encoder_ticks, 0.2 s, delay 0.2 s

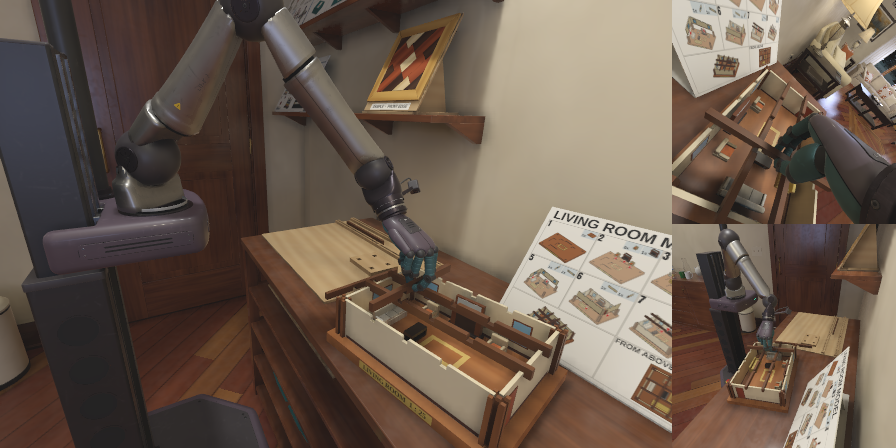R joints 44 45 20 99 97 -41 -65, 494 -329 143, 0 -1 -100, 19 -98 1, 5, tips 15 37 124, 24 57 125, 6 57 125, -10 43 56, -22 42 51. Torso joints 695. Base. Camera 71 -766 460, 46 83 -32, 88 -48 2
2550,2559,2280,3178,3157,1584,1307,5,15,37,124,24,57,125,6,57,125,-10,43,56,-22,42,51,695,0,0,2048

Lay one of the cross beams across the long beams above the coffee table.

2538,2581,2266,3178,3126,1587,1349,0,16,49,120,22,49,122,6,51,122,-10,43,56,-22,42,51,695,0,0,2048
